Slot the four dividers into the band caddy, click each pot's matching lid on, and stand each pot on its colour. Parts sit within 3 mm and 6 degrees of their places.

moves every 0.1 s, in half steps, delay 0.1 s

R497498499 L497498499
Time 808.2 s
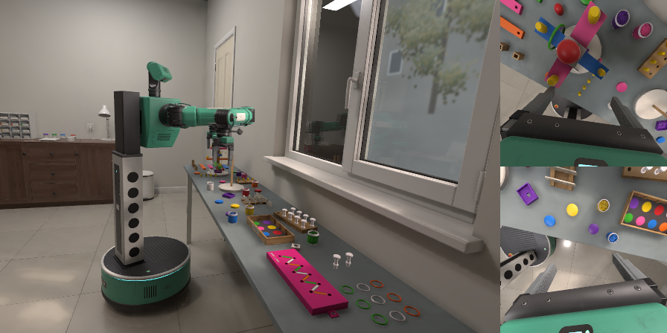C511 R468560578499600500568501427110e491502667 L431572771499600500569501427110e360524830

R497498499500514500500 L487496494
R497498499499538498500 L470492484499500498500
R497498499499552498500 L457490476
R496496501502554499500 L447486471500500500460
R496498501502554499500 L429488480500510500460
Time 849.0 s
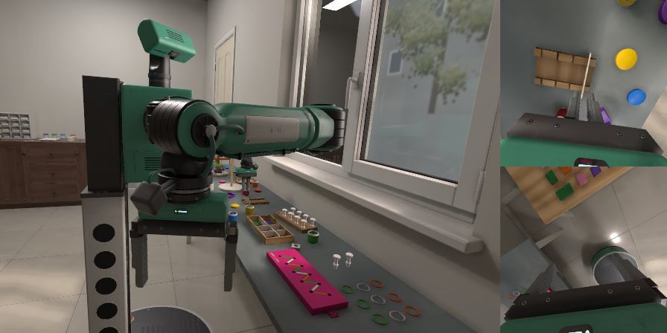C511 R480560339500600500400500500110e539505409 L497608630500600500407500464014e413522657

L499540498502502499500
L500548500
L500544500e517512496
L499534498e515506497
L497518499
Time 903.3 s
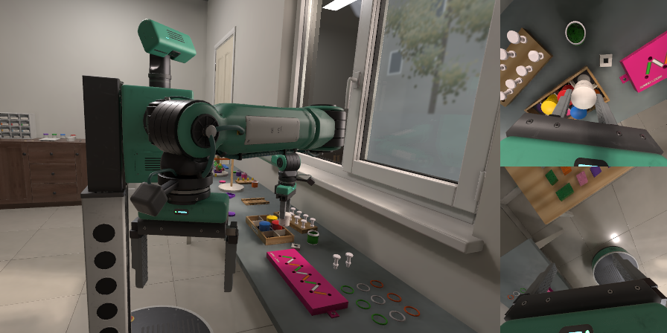C511 R480560339500600500400500500110e539505409 L538599514500600500458500409046e493535595

L494542502
L495556503
L497556502500500500500
L498540501
L498522501
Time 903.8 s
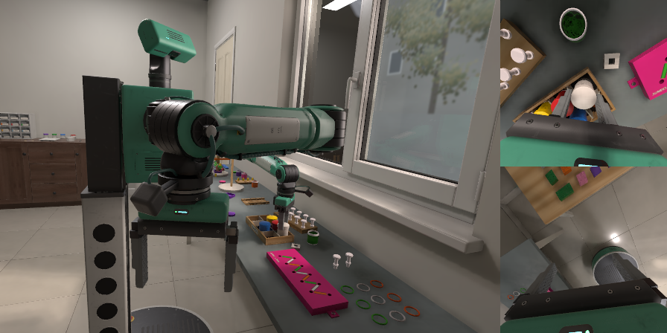C511 R480560339500600500400500500110e539505409 L538612514500600500458500409046e492541594

hold
L497500499
hold
hold
L497494502
L497490502
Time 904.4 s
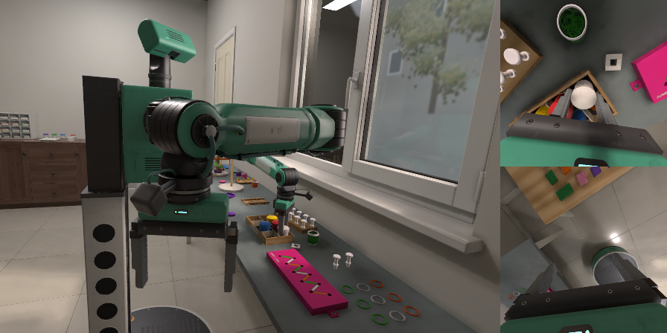C511 R480560339500600500400500500110e539505409 L538614514500600500458500409046e492543593

L500492500
L501498497
L499502498
L498504501
L498504501
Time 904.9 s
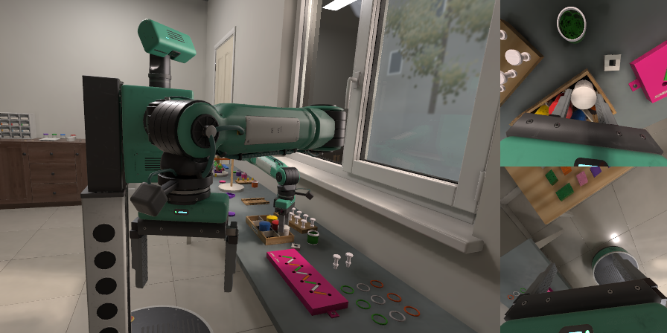C511 R480560338500600500400500500110e539505409 L538613513500600500458500409046e492543593

hold
hold
L498498501500500500512
hold
hold
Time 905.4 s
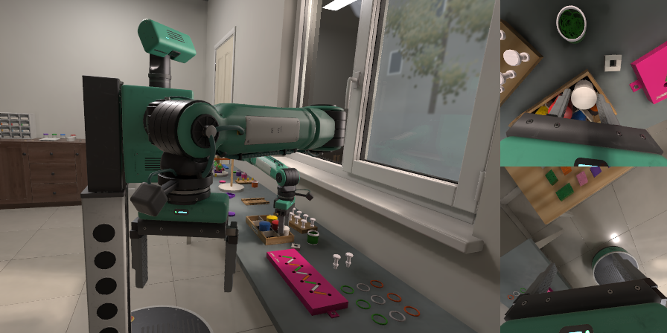C511 R480560339500600500400500500110e539505409 L538614513500600501458500409058e492543592

hold
L497494502500500500504e503492498
L497472502e506482501
L493450507e505476511
L468446531e492474542
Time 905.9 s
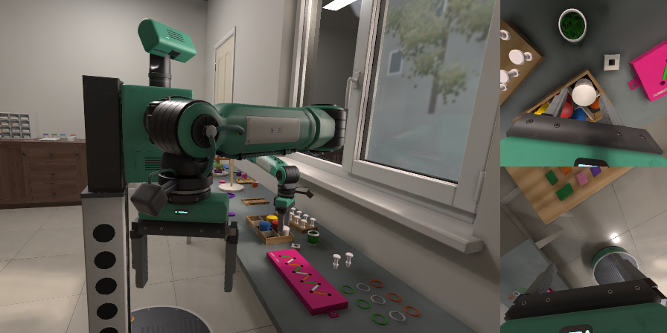C511 R480560339500600500400500500110e539504409 L538610514500600501458500409062e492541593

L441452559
L424470580
L416490587
L414498587
L414500587e432490589
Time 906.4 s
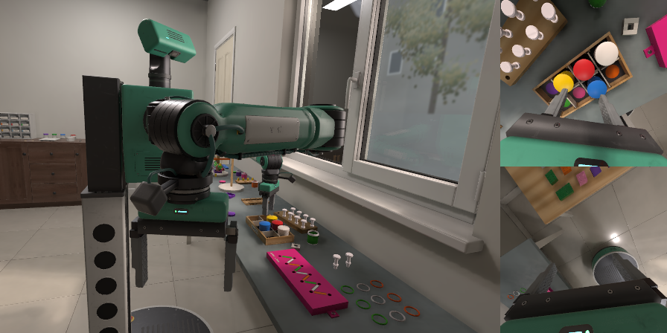C511 R480560339500600500400500500110e539504409 L521602532500600500458500409062e483537613

L414500587e425486586
L412500588e418488582
L412500588e409486580
L415502588
L417506584
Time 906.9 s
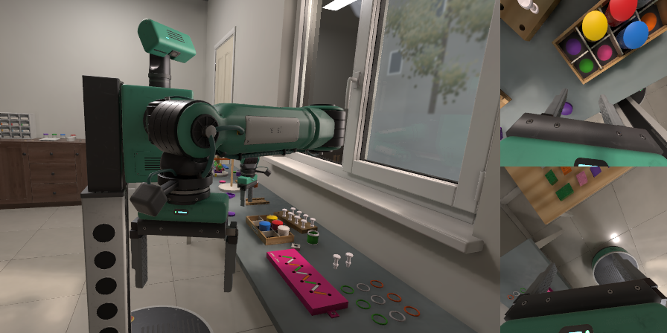C511 R480560339500600500400500500110e539505409 L497602556500600500458500409062e461533637

L421512579
L435526565
L453540548
L473542528
L489536512
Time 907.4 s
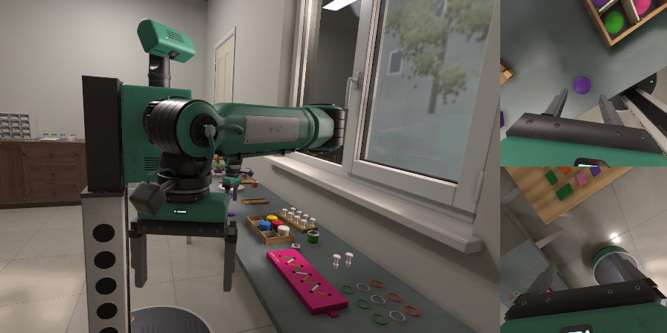C511 R480560339500600500400500500110e539505409 L480609573500600500458500409062e435532651

L497522502
L497506499
hold
hold
L502516499501500497500e508502497
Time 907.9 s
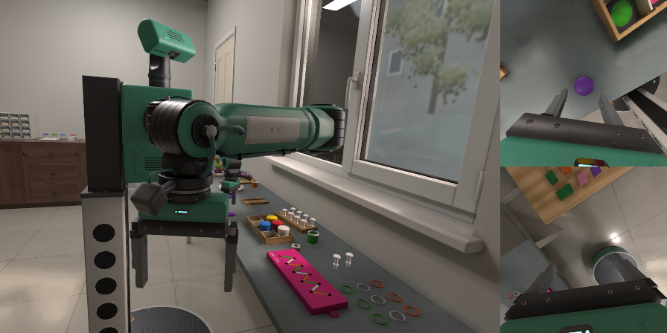C511 R480560339500600500400500500110e539505409 L480613574499600500458500409062e433534651

L503534498
L502540499
L500538500
L498526501
L498516501
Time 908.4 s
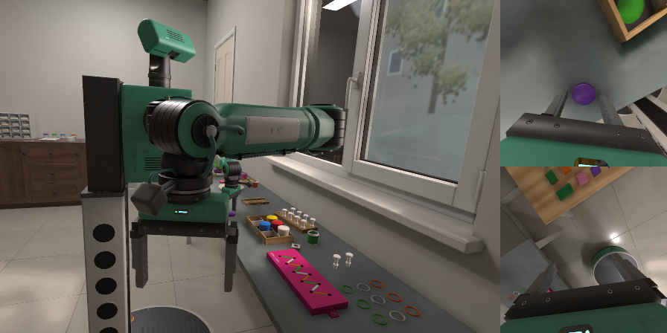C511 R480560339500600500400500500110e539505409 L480622574500600501458501409062e435537649

hold
hold
L498500501500500500472
hold
hold
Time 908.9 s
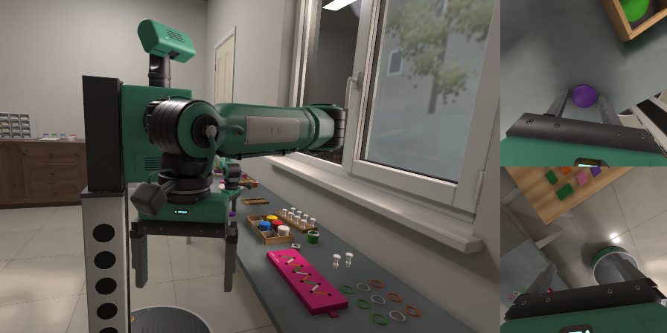C511 R480560339500600500400500500110e539505409 L480623574500600500458501409048e435538649

hold
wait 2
L498474501
L498448501499496498500
L495430511499478498500
L492422527498458501500
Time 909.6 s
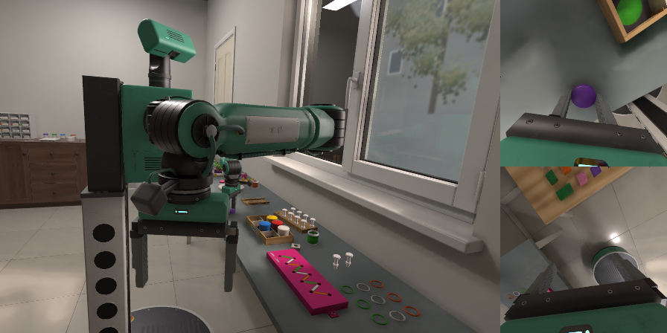C511 R480560339500600500400500500110e539505409 L481618574501600500459500409046e434536650

L486432551498448501500e446456524
L481452568500444500500
L478474582500444500500
L478490589498444501500
L477498592500442500500
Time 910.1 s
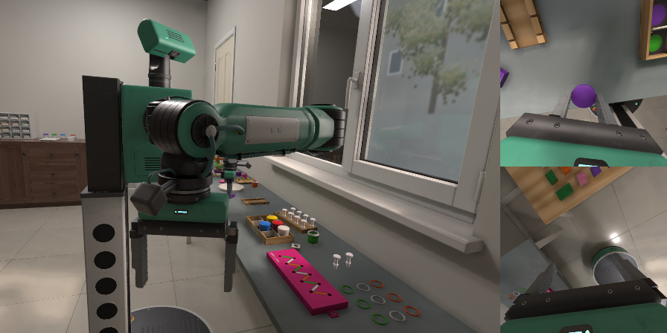C511 R480560339500600500400500500110e539505409 L477603589501600500505500400046e417526656

L478500589500442500500
L478500589500442500500
L477500588500444500500
L481500583500450500500
L481500573500456500500
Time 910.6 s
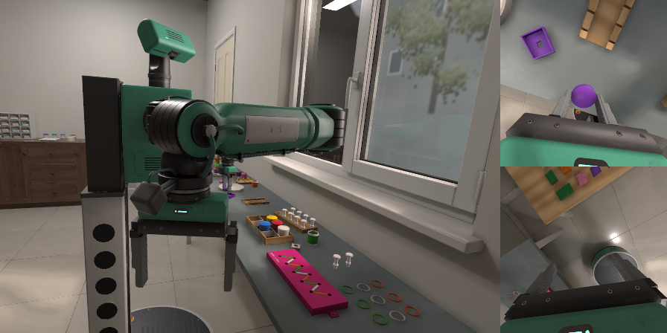C511 R480560339500600500400500500110e539505409 L472603614500600500557500418046e394519658

L486500555502464499500
L490500538502474499500
L494498521500486500500
L497498507
hold
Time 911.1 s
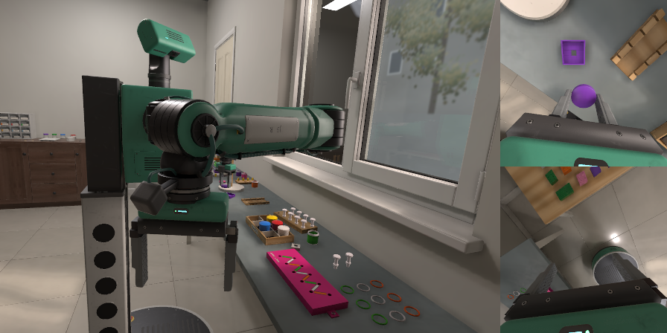C511 R480560339500600500400500500110e539505409 L468603627500600500579500439046e386515657

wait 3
L498500497
hold
hold
L499498498
hold
hold
B500505500
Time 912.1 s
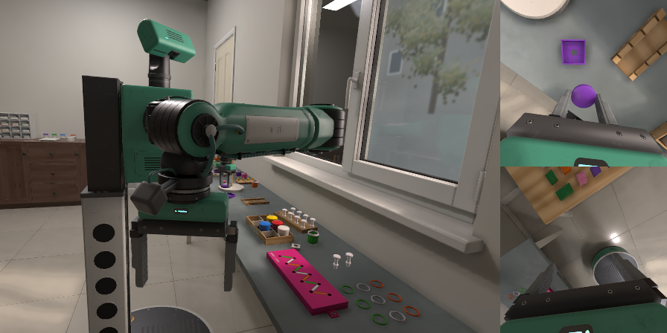C511 R480560339500600500400500500110e539505409 L468603627500600500579500439046e386516657

B500514501
B500525501
B500534501
B500543501
B500551502
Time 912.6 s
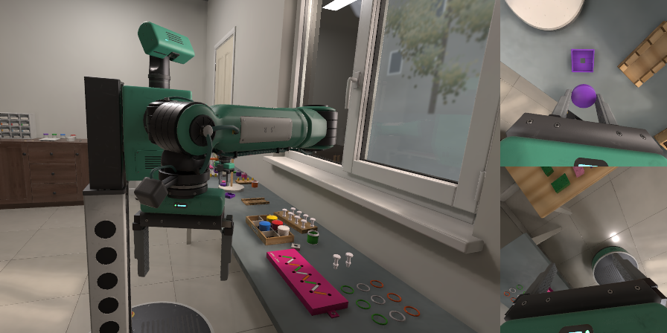C511 R477560348500600500400500500110e536505419 L465603636500600500579500439046e382516666

B500556502
B500561502
B500564502
B500566502
B500567503
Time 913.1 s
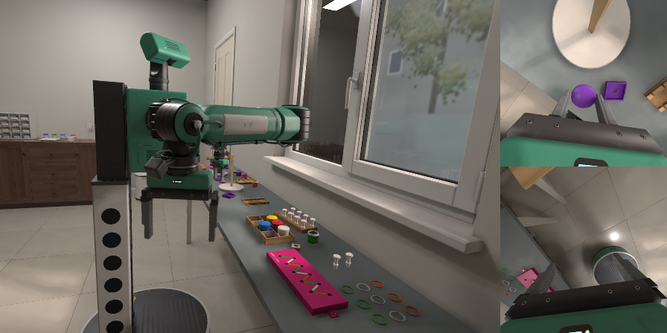C511 R468560379500600500400500499110e526505450 L454603667500600500580500440046e371516696

B500566503
B500562502
B500558502
B500551502
B500545502
